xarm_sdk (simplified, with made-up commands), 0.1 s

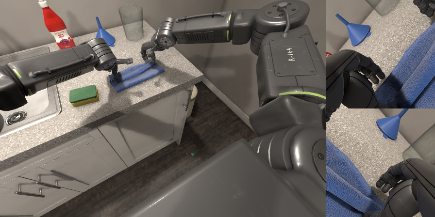R 640 -265 939, 9 2 -100, 98 19 9, 41, tips 13 13 104, 18 65 105, 3 66 105, -10 66 102, -23 68 92. L 630 -104 940, 9 -2 -100, -97 22 -9, 41, tips 12 -12 104, 18 -66 105, 3 -66 105, -11 -66 102, -23 -68 92. Camera 118 -39 1351, 51 -29 -81, -50 -87 0
right.set_servo_cartesian([640.0, -264.7, 939.1, 174.7, -0.1, 101.1])
right.set_gripper_position(428)
right.move_thumb(12.8, 12.5, 104.5)
right.move_index(17.9, 65.5, 105.1)
right.move_middle(3.3, 65.8, 105.2)
right.move_ring(-10.1, 65.9, 102.0)
right.move_little(-23.2, 68.0, 91.7)
left.set_servo_cartesian([630.0, -103.5, 939.7, -174.6, 0.2, -102.9])
left.set_gripper_position(432)
left.move_thumb(12.5, -12.4, 104.2)
left.move_index(17.5, -65.7, 104.9)
left.move_middle(3.1, -66.2, 105.3)
left.move_ring(-10.5, -65.9, 102.3)
left.move_little(-23.3, -68.1, 91.7)

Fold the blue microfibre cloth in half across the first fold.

right.set_servo_cartesian([658.4, -265.0, 950.1, 173.0, 0.1, 101.1])
right.set_gripper_position(422)
right.move_thumb(12.7, 12.7, 104.5)
right.move_index(17.9, 65.3, 105.0)
right.move_middle(3.3, 65.4, 105.1)
right.move_ring(-10.1, 66.1, 101.9)
right.move_little(-23.1, 68.1, 91.6)
left.set_servo_cartesian([648.5, -104.0, 950.8, -172.6, 0.1, -102.9])
left.set_gripper_position(424)
left.move_thumb(12.1, -12.1, 104.2)
left.move_middle(3.1, -65.3, 105.3)
left.move_ring(-10.5, -66.0, 102.3)
left.move_little(-23.2, -68.3, 91.7)
